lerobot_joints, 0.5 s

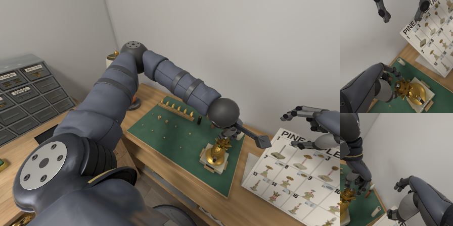R joints 64 57 -51 129 63 -49 27, 505 -95 326, 36 36 -86, 62 61 50, 59, tips 15 10 125, 24 83 125, 7 84 125, -10 40 66, -22 39 59. L joints 104 32 -104 127 58 -75 89, 459 45 207, 0 0 -100, -98 21 0, 7, tips -1 -32 124, 32 -64 125, 7 -44 70, -10 -42 62, -21 -41 56. Torso joints 658. Base. Camera 114 51 612, 55 44 -71, 63 -78 0
{"right_j1.pos": 64.4, "right_j2.pos": 57.4, "right_j3.pos": -50.7, "right_j4.pos": 128.6, "right_j5.pos": 63.1, "right_j6.pos": -49.3, "right_j7.pos": 27.1, "right_grip.pos": 61, "right_thumb_x.pos": 15.5, "right_thumb_y.pos": 9.8, "right_thumb_z.pos": 124.6, "right_index_x.pos": 23.7, "right_index_y.pos": 83.1, "right_index_z.pos": 125.4, "right_middle_x.pos": 6.6, "right_middle_y.pos": 83.5, "right_middle_z.pos": 125.5, "right_ring_x.pos": -10.0, "right_ring_y.pos": 40.0, "right_ring_z.pos": 66.0, "right_little_x.pos": -21.5, "right_little_y.pos": 39.1, "right_little_z.pos": 59.2, "left_j1.pos": 104.0, "left_j2.pos": 32.5, "left_j3.pos": -103.8, "left_j4.pos": 126.8, "left_j5.pos": 57.8, "left_j6.pos": -74.7, "left_j7.pos": 89.2, "left_grip.pos": 8, "left_thumb_x.pos": -1.1, "left_thumb_y.pos": -31.6, "left_thumb_z.pos": 123.6, "left_index_x.pos": 31.6, "left_index_y.pos": -63.5, "left_index_z.pos": 125.2, "left_middle_x.pos": 6.7, "left_middle_y.pos": -44.3, "left_middle_z.pos": 70.1, "left_ring_x.pos": -10.0, "left_ring_y.pos": -41.6, "left_ring_z.pos": 62.4, "left_little_x.pos": -21.3, "left_little_y.pos": -40.8, "left_little_z.pos": 55.7, "t1.pos": 657.9, "forward.pos": 0.0, "left.pos": 0.0, "turn_left.pos": 0.0}

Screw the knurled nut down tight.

{"right_j1.pos": 64.4, "right_j2.pos": 57.4, "right_j3.pos": -50.7, "right_j4.pos": 128.6, "right_j5.pos": 63.1, "right_j6.pos": -49.3, "right_j7.pos": 27.1, "right_grip.pos": 61, "right_thumb_x.pos": 15.6, "right_thumb_y.pos": 10.4, "right_thumb_z.pos": 124.5, "right_index_x.pos": 23.6, "right_index_y.pos": 82.6, "right_index_z.pos": 125.4, "right_middle_x.pos": 6.6, "right_middle_y.pos": 83.0, "right_middle_z.pos": 125.5, "right_ring_x.pos": -10.0, "right_ring_y.pos": 40.0, "right_ring_z.pos": 65.9, "right_little_x.pos": -21.3, "right_little_y.pos": 39.1, "right_little_z.pos": 59.2, "left_j1.pos": 104.0, "left_j2.pos": 32.5, "left_j3.pos": -103.7, "left_j4.pos": 126.9, "left_j5.pos": 57.8, "left_j6.pos": -74.7, "left_j7.pos": 89.2, "left_grip.pos": 5, "left_thumb_x.pos": 16.5, "left_thumb_y.pos": -35.5, "left_thumb_z.pos": 121.7, "left_index_x.pos": 15.9, "left_index_y.pos": -59.1, "left_index_z.pos": 123.3, "left_middle_x.pos": 6.6, "left_middle_y.pos": -44.3, "left_middle_z.pos": 70.2, "left_ring_x.pos": -10.0, "left_ring_y.pos": -41.5, "left_ring_z.pos": 62.1, "left_little_x.pos": -21.4, "left_little_y.pos": -40.8, "left_little_z.pos": 55.2, "t1.pos": 658.0, "forward.pos": 0.0, "left.pos": 0.0, "turn_left.pos": 0.0}
